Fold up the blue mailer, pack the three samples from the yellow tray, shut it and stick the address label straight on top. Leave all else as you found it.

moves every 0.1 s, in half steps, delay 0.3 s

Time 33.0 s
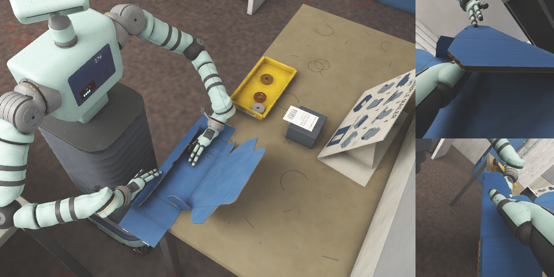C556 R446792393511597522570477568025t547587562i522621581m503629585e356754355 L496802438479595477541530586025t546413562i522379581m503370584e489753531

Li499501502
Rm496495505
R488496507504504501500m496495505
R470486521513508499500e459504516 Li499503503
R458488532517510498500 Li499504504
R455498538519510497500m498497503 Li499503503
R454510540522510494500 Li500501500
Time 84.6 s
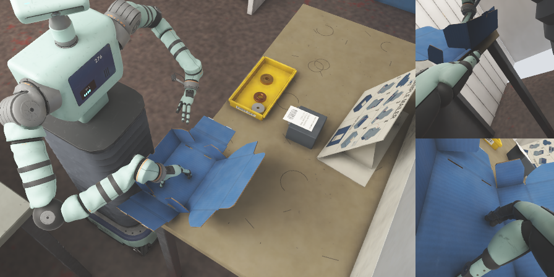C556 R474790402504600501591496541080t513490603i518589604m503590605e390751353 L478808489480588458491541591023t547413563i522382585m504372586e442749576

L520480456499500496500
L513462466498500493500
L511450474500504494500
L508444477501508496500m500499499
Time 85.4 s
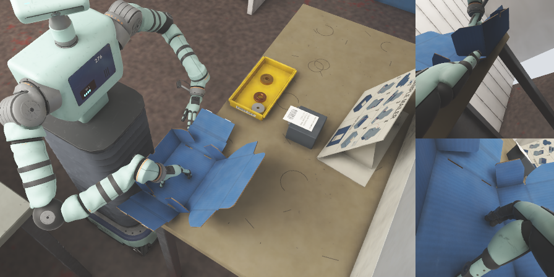C556 R474790402504600501591496541080t513489603i518589604m503590605e390751353 L485799472484589457495542590022t547413563i522383586m504373588e456751570

Rt501502500 L494482467500510500500i501497496
Rm501500501 Li500500499m501498498
hold
Rt501504501 Li500501500
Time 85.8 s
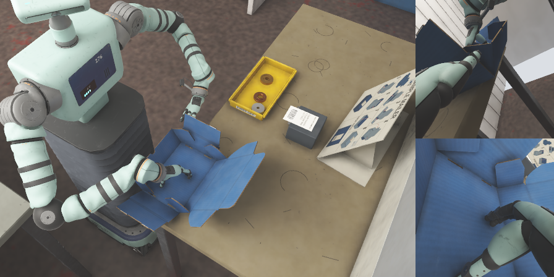C556 R475790402503600501591496541080t513489603i518589604m503589605e390751353 L485790464479590462506540592023t547413563i522381584m503372587e468749565

Li500497496m501500499
hold
Rm501499502 Lm501499498
Rt501504502 Lm502498496
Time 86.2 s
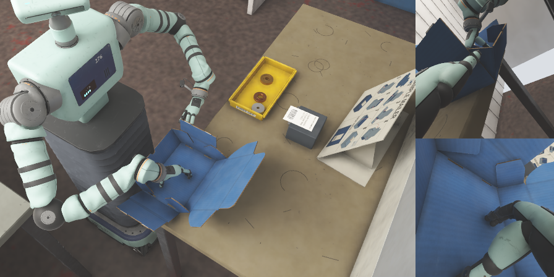C556 R474790402503600501591497541080t513489603i518589604m503590605e390751353 L484789462478590462507540591023t547413563i522383586m503371586e469749564

Lm502498497
Lm502499498
hold
Rt501504501 L503498503
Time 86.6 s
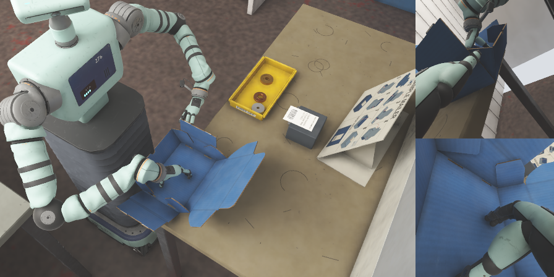C556 R474790402503600501591497541080t513489603i518589604m503590605e390751353 L484789462478590462507540591024t547413563i522382585m503371585e469749564

L520506526496502499500m502499499
L540516552492504500500
L548522567490506499500m501499500
R498512499499500504500 L552520570492506498500
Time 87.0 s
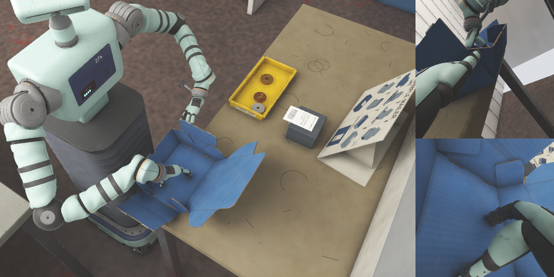C556 R474790402504600501591496541080t513489603i518589604m503590605e390751353 L485789462478590462507540591024t547413563i522382584m504371584e469749565

R498490499t501505501 L556502571497506497500m499501502
R496460499498502506500t501507502i500498501m501497501 L558478571503504495500
R492430500497510510500t501503501m500497500 L553458566508504492500
R482416499496518514500t499500501i500497501m499496499 L543442557513504491500
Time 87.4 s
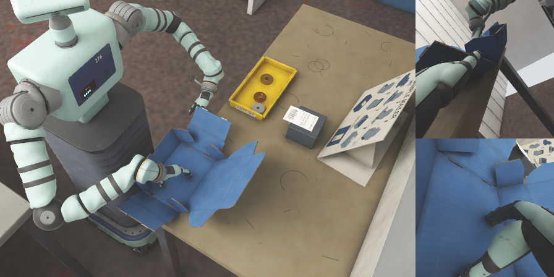C556 R474790402503600501591496541080t513490603i518589604m504590605e390751353 L494794476477587457510546588025t547413563i522382584m505370583e464749567

R475414500496524515500m499498499 L528422536518504488500
R473420501495528517500t499501500i500498500m499501499 L512406509523504485500
R472442503496530515500i500499500m500501499 L499412481524504481500
R471468507499532512500t500509501i500494501m500497500 L492426461519506476500
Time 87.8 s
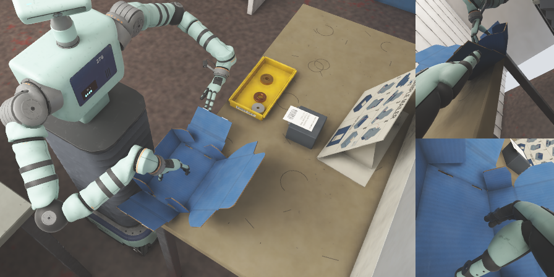C556 R473777402497600499594503534080t514494605i518587605m504587606e394744349 L506786490480590462515541590024t547413563i522382584m504371585e467739572

R472486513499532510500t500501500i500497500m500496500 L486446443512510472500
R471496517500532508500t500509501i500493501m500496500 L479462430506512470500
R470502519500534506500t500498499i500501499m500498500 L478472428502514469500
R470504519501534504500t500503500i500498500m500498500e517496507 L476474427502514468500
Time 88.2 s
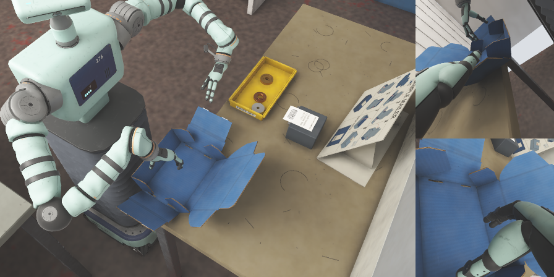C556 R467765403486599499598514512075t513497605i518584605m503586605e401733346 L508768488493597478523523594024t547413563i522382584m504371585e474723575

R473502518501534504500t500514500i500490500m500494500 L476472425502514468500
R471502517502534507500t500500499i500498500m500496500 L477472423502514468500
R470502519502534507500t500505500i500496500m500497500 L479474424504514468500
R472502519502534507500t500494499i500503499m500498500 L478476426504514468500
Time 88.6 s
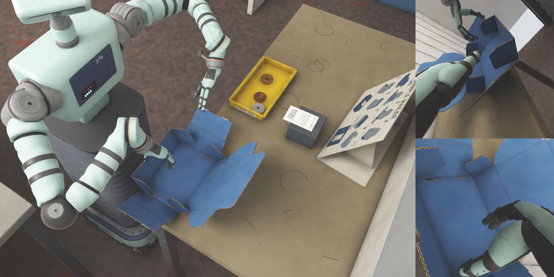C556 R461766407482598503597519487068t513500605i518580605m503582605e405730347 L505762473514597482537512592024t547413563i522382584m504371585e482721568

R472502519502534507500 L476474425502514469500
R473504518501532504500 L477474430502514469500
R480502511499520502500 L483482454501510480500
R491498504
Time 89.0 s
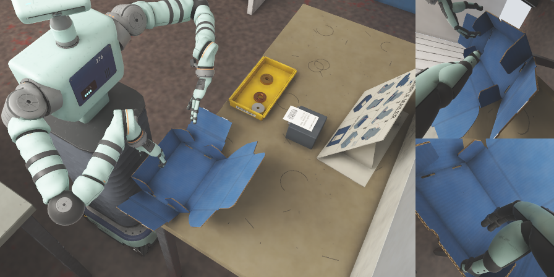C556 R455767411479597510590523463058t513506605i518575606m503578605e411726348 L501757456536592483547498588024t547413563i522382584m504371585e493725555

hold
hold
hold
hold
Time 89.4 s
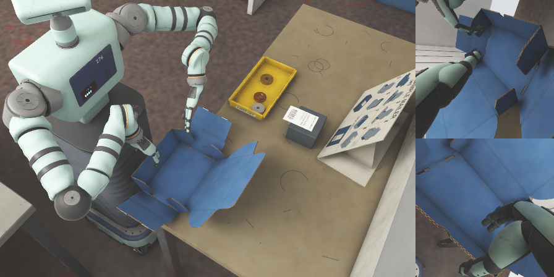C556 R451768414479597513583525450061t513502604i518577605m503576605e415722350 L499753446548586481552489585024t547413563i522382584m504371585e499726543

hold
L496498501
hold
hold
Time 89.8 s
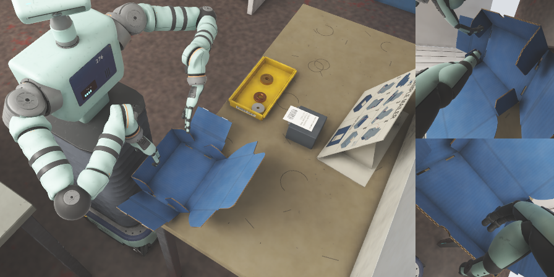C556 R451768414479597513583525450062t513502604i518577605m503576605e415722350 L499753446548586481552490585024t547413563i522382584m504371585e499726544

hold
Lt502501500i500499498
L498498499t515514508i499505505m499505505
Lt519537523i497515513m499516513
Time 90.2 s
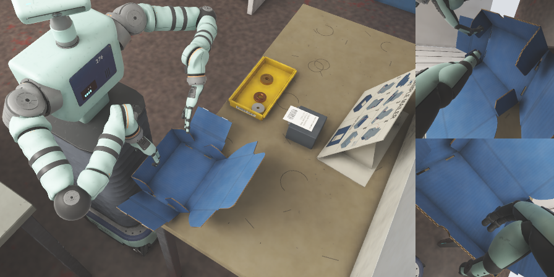C556 R451768414478597513583525450062t513502604i518577605m503576605e415722350 L499753447548586481552490585024t547413563i522382584m504371585e499727544

Lt503562537i497522516m499524516
Lt468576535i497522513m500531514
Lt450565520m500524508
Lt461537506m500515503
Lt481520498
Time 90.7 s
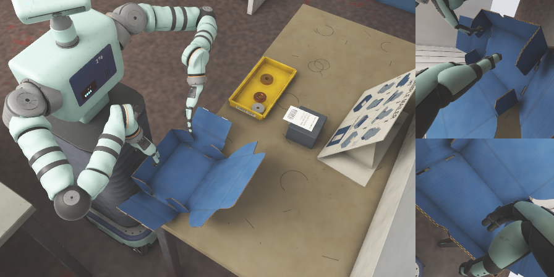C556 R451768414478597513583525450062t513502604i518577605m503576605e415722350 L499753447547586481552490585041t565444583i519396597m503386597e499727544

hold
R498504501t500502500i500497500m500499500 Lt495505498
R498520501t500512500i500491501m500496500e491530504 Lt495502499
R498532499t500505500i500494500m500496500e486542505
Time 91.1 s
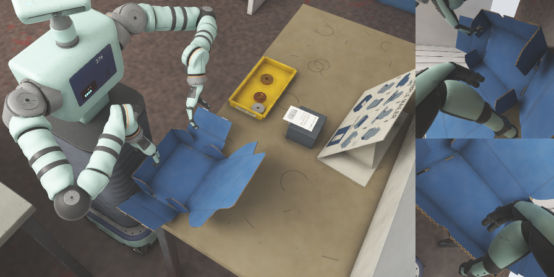C556 R451768414478597513583525450062t513502604i518577605m503576605e415722350 L499753447547586481552490585080t518506605i518410604m503410605e499727544

R496534499t500503500i500497500m500498500e484538504
R496536501t501513498i500490499m500494499e484536506
R498534501t500502500i500498500m500496500e484534506
R498528501500500500500t500503500i500497500m500498500e486528505
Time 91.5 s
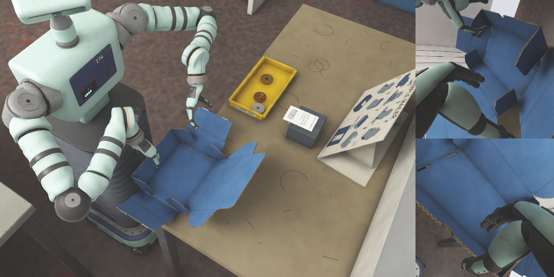C556 R451772414478597513583525450050t513509605i518570605m503573605e414727350 L499753447547586481552490585080t513510603i518410604m503410605e499727544

Rt499496501i500503501m500498501
R498502499i500502500
R498498499t500498500
Rt500505500i500494500m500496500
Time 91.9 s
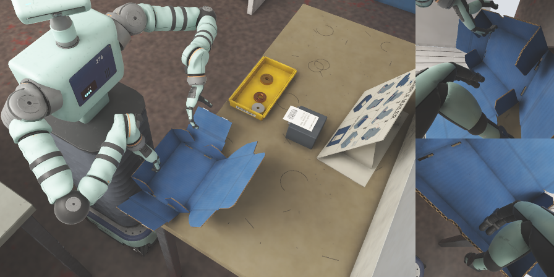C556 R451779414478597513583526450040t513514604i518566605m504569605e411734352 L499753447547586481552490585080t512510603i518410604m503410605e499727544

Rt500511500i500488500m500491500
Rt500512500i500488500m500488500
Rt500512500i500488500m500487500
Rt500505500i500495500m500494500
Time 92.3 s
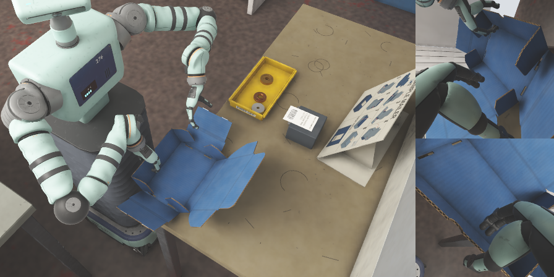C556 R451780414478597513582526450043t513512605i518568605m504568606e410734352 L499753447547586481552490585080t512510603i518410604m503410605e499727544

Rt500504500i500495500m500494500
Rt500505498i500496499m500498499
Rt502518493i499488495m500493497
Rt503528487i499482492m500490495
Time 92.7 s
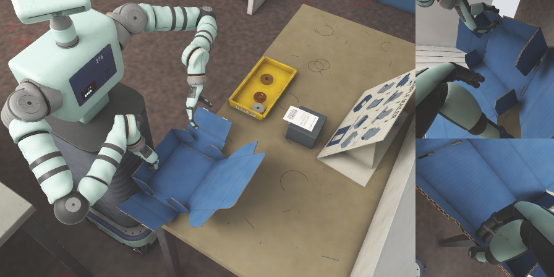C556 R451780414478597513582526450015t513525605i518553606m504553606e410734352 L499753447547586481552490585080t512510603i518410604m503410605e499727544

Ri499483492m500490495
Rt503522489i499481491m501490495
Rt502519491i500483492
Rt502518492i500484493m501492497
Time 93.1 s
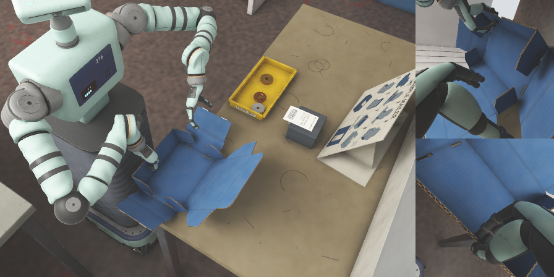C556 R451780414478597513583525450003t513533602i517549604m503550604e410734352 L499753447547586481552490585080t512510603i518410604m503410605e499727544

Rt501516493i500487495m500494498
Rt501512495i501490496m499496499
Rt501508498i500493498m499499500
Rt500503499i499496498m500501500
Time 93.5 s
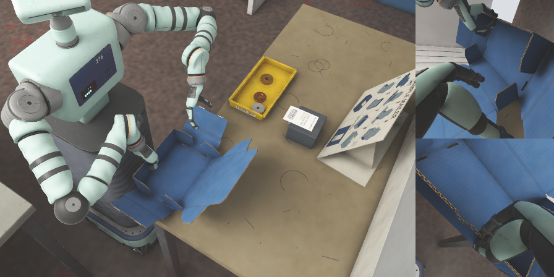C556 R451780414479597513583525450000t513535602i516546604m504547603e410734352 L499753447547586481552490585080t512510603i518410604m503410605e499727544

Rt500501500i500498499 Lt500498501i500503501m500503500
R503498497t500501499i500499499 L500498492
R513496491t500498501i500504501m500502502 L503500482t500495501i500504501m500502500
R518494488500502500500t500501500i500501501m500502501 L504502476t500496501
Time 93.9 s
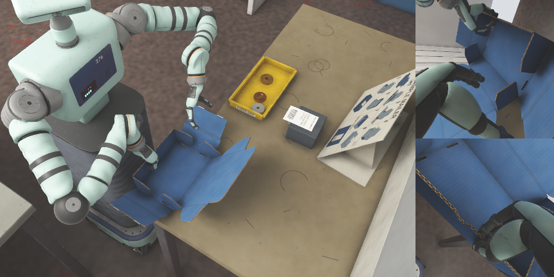C556 R451780414478597513583525450001t513533603i517547604m503547604e410734352 L499753447547586481552490585080t512510603i518410604m503410605e499727544

R518494488t501510497i500495499m500498500 L504502476t500490502i500506502m500503501
R518494488t503521491i499486494m500494497 L504502476t500497500i500504500m500504500
R518494488t503523489i499485492m500493496 L504502476t500492501i500505501m500503500
R517494490t503520490i499485493m500493497 L504502476500502500500t500503499i500497499m500501500
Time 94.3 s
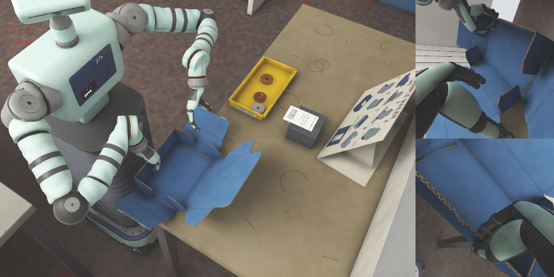C556 R454780412478597513582526449005t513531603i517549605m504549605e410733351 L500754443548586481552490585080t513506604i518415605m503413605e500728540

R517492490t503520490 L504502476t500498499i500498498m500505500
R518492488500502500500t504524488i502484493m500493497 L504502476i500503498
R516494488 L504502476t500496500m500505500
R518494488m501493497 L506502477t500495500m500505500
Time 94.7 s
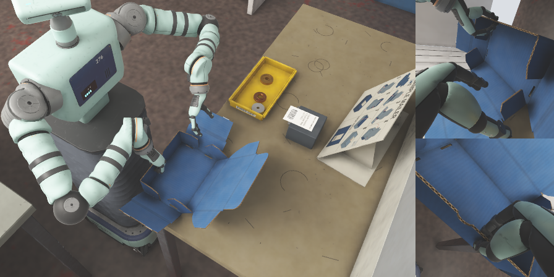C556 R458779410478597514582526449000t512535603i515546603m504547604e411732351 L501755438547586481553490584068t513500605i517421607m503416605e502730535

R518494488 L504500476t500494500i500499499m500505500
R518494488t506531480i500478487m501489494 L504500476i500504500m500505500
R517494490t506532479i500477487m500488494 L504502476500502500500t500495500m500505500
R517494490500502500500 L506502477t500495500i500505500m500505500
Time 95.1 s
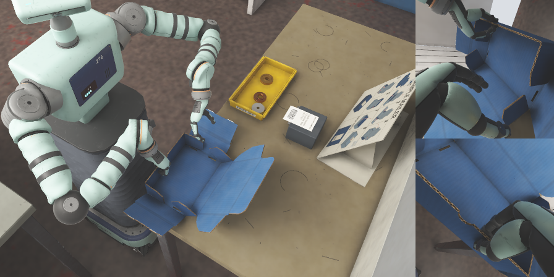C556 R462778407478597514582526448000t512536603i516546604m503547604e411731351 L503756433547586481553490584061t513498605i517425606m503422605e503731530

R515494490 L506502479i500504500m500505500
R510500492e497512503 L502500484t500493500i500504500m500502500
R503510497e495520505 Lt501483498i500511499m500506499
R498518499e495516505 Lt500501500i500501500m500502500
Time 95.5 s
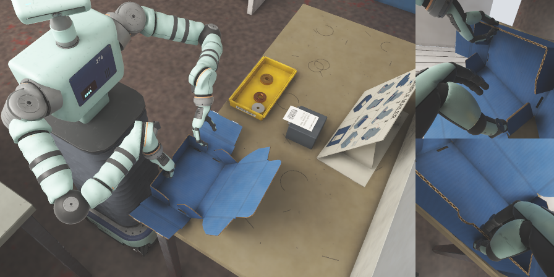C556 R467777405478597514581526448000t512536603i517545604m503547604e412731351 L504757427547586480554490584050t513492604i517429605m503428605e503732524

R498518501 Lt500505500
R498512501
Rt506533478 Lm500499500
Lt500501500
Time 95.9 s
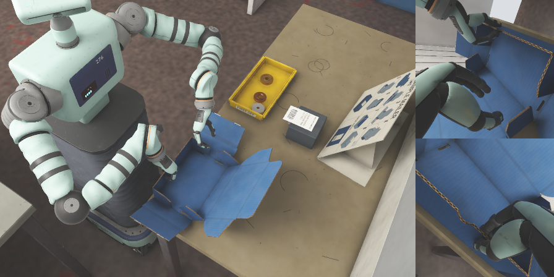C556 R468779403478597514581526448000t512535603i517545604m502546604e411733352 L505758425547586480554490584033t513481604i517437605m503434605e504732522

hold
hold
hold
hold
L500496500
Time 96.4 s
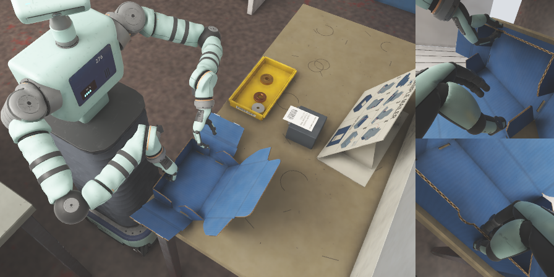C556 R468780403479597513581525448000t512535603i517544604m502546604e411734352 L505757425547586480554490584044t513489604i517432605m503432605e504732522

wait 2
L515534498500498500500t500499500i500501500m500501500e488530499
L531568494500494500500t500495500i500503500
L531566492t501482497i500511498m500506499
L525550492t500496500i500504500m500504500
L521544491t500493499i500506499m500504499
L521538491t499506502i500498501m500501501
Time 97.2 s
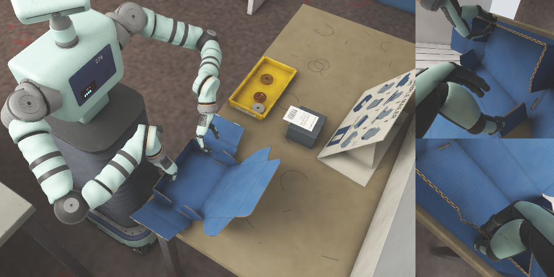C556 R468780403479597513581525448000t512535603i517544604m502546604e411734352 L508765424547586481552490585042t513488604i517433605m503433605e501738522

L512522495t500504501
hold
Lt500502500
L500498500t500496500i500503500m500503500
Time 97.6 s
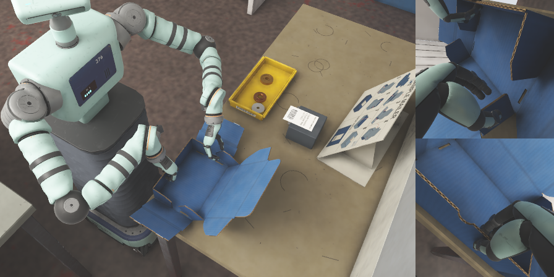C556 R468780403479597513581525448000t512535603i517544604m502546604e411734352 L514776422547586482552490585028t513479604i517440605m504437605e499742520

Lt500494500i500506500m500506500
hold
Lt500495500i500506500m500506500
Lt500496500i500506500m500506500
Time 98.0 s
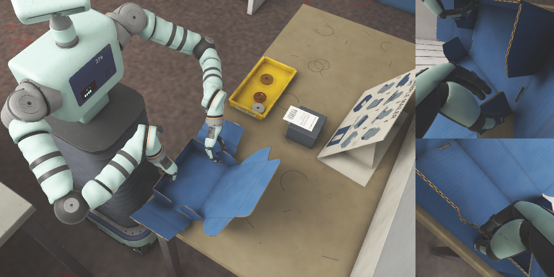C556 R468780403479597513581525448000t512535603i517544604m502546604e411734352 L514777422547586482552490585030t513482605i517439606m504439606e499743520

Lt500496500i500506500m500506500
Lt500495500i500506500m500506500
Lt500495500i500506500m500506500
Lt500495500i500506500m500506500
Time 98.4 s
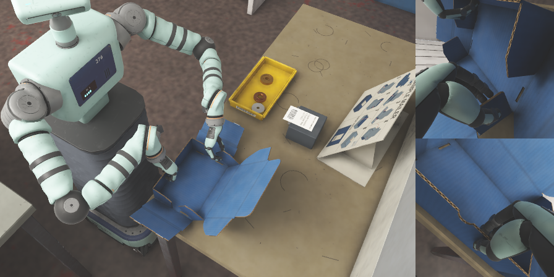C556 R468780403479597513581525448000t512535603i517544604m502546604e411734352 L514777422547586482552490585016t513476605i517447606m504446606e499743520

Lt500495500i500507500m500506500
Lt500495500m500506500
Lt500495499m500504499
Rm502488494 Lt501485494i499511495m500505497
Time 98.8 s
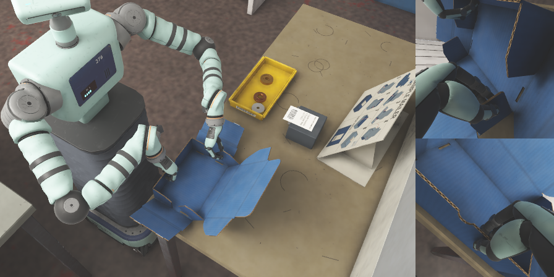C556 R468780403479597513581525448000t512535603i517544604m502546604e411734352 L514777422547586482552490585004t513470605i517454606m504454606e499743520

Lt503470484i498520489m501509493
Rt505534478 Lt506461474i498527483m501513491
Lt506463475
L498496501t505463475
hold
